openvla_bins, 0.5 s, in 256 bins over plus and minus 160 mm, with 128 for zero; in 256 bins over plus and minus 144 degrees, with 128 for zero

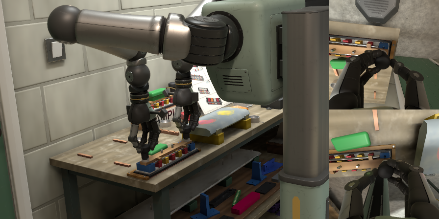R 74 63 1708, 5 97 24, 61 -22 76, 31, tips 0 -21 144, 23 16 144, 0 27 147, -23 14 144. L -67 117 1531, 7 97 25, -59 24 -77, 31, tips 0 21 144, 23 -14 144, 0 -28 147, -23 -15 145. Base. Camera 585, -6 -97 -25

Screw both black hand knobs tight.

127 128 131 131 180 141 32 128 128 128 128 128 128 128 128 128 128 128 128 127 128 130 132 180 141 33 128 128 128 128 128 128 128 128 128 128 128 128 128 128 128
